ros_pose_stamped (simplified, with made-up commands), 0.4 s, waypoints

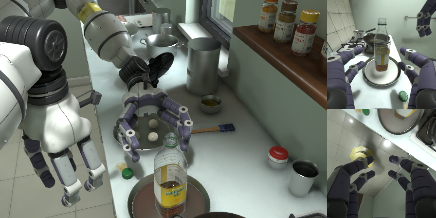R 577 34 1130, 0 0 -100, 84 -54 0, 50, tips 29 -38 234, 29 38 235, -29 38 234, -29 -37 235. L 745 259 1073, 45 -87 -20, -89 -46 0, 124, tips 29 75 234, 29 -75 234, -29 -75 234, -29 75 234. Camera 884 -407 1678, -15 80 -58, 98 19 0
right_pose: {position: {x: 0.5773, y: 0.0337, z: 1.1304}, orientation: {x: -0.877, y: -0.481, z: 0.001, w: 0.000}}
right_gripper: {position: 0.0504}
right_thumb: {thumb_x: 0.0295, thumb_y: -0.0380, thumb_z: 0.2343}
right_index: {index_x: 0.0295, index_y: 0.0380, index_z: 0.2348}
right_middle: {middle_x: -0.0295, middle_y: 0.0377, middle_z: 0.2343}
right_ring: {ring_x: -0.0295, ring_y: -0.0371, ring_z: 0.2346}
left_pose: {position: {x: 0.7449, y: 0.2593, z: 1.0730}, orientation: {x: 0.660, y: -0.402, z: 0.542, w: 0.330}}
left_gripper: {position: 0.1245}
left_thumb: {thumb_x: 0.0294, thumb_y: 0.0749, thumb_z: 0.2343}
left_index: {index_x: 0.0295, index_y: -0.0752, index_z: 0.2343}
left_middle: {middle_x: -0.0295, middle_y: -0.0747, middle_z: 0.2343}
left_ring: {ring_x: -0.0295, ring_y: 0.0747, ring_z: 0.2343}

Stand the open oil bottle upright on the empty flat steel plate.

right_pose: {position: {x: 0.5773, y: 0.0336, z: 1.1306}, orientation: {x: -0.877, y: -0.481, z: 0.002, w: -0.001}}
right_thumb: {thumb_x: 0.0295, thumb_y: -0.0378, thumb_z: 0.2343}
right_index: {index_x: 0.0295, index_y: 0.0381, index_z: 0.2349}
right_middle: {middle_x: -0.0295, middle_y: 0.0373, middle_z: 0.2338}
right_ring: {ring_x: -0.0295, ring_y: -0.0369, ring_z: 0.2340}
left_pose: {position: {x: 0.7301, y: 0.2890, z: 1.0929}, orientation: {x: 0.661, y: -0.405, z: 0.538, w: 0.331}}
left_gripper: {position: 0.1249}
left_thumb: {thumb_x: 0.0294, thumb_y: 0.0752, thumb_z: 0.2343}
left_index: {index_x: 0.0295, index_y: -0.0756, index_z: 0.2343}
left_middle: {middle_x: -0.0295, middle_y: -0.0751, middle_z: 0.2343}
left_ring: {ring_x: -0.0295, ring_y: 0.0752, ring_z: 0.2343}
